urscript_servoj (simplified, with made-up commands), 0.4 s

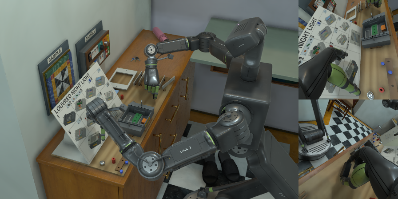R joints 77 53 -84 82 120 -81 -87, 458 -244 62, 0 0 -100, -37 93 0, 27, tips 15 17 124, 15 74 126, 7 44 68, -10 40 60, -21 40 54. L joints 66 36 -47 79 83 -81 -30, 570 176 146, 0 0 -100, -46 89 0, 96, tips 15 12 123, 21 -106 124, 4 -106 125, -13 -107 122, -28 -104 102. Torso joints 355. Base. Camera 60 1225 1181, 22 -76 -61, -96 -29 2
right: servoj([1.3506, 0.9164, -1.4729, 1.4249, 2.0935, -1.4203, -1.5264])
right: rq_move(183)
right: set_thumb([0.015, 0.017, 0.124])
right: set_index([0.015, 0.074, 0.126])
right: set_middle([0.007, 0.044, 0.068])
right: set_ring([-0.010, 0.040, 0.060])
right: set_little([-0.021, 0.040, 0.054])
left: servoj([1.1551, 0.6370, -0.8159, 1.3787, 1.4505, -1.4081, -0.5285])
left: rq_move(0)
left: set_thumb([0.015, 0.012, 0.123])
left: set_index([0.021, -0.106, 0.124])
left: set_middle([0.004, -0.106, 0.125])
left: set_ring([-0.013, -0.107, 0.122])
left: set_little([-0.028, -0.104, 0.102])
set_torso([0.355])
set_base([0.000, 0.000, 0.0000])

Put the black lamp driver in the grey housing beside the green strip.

right: servoj([1.3864, 0.9178, -1.5021, 1.4276, 2.1152, -1.4215, -1.5223])
right: rq_move(223)
right: set_thumb([0.017, 0.035, 0.121])
right: set_index([0.017, 0.056, 0.121])
right: set_middle([0.007, 0.044, 0.064])
right: set_ring([-0.010, 0.042, 0.056])
right: set_little([-0.021, 0.041, 0.052])
set_base([0.000, 0.000, 0.0001])
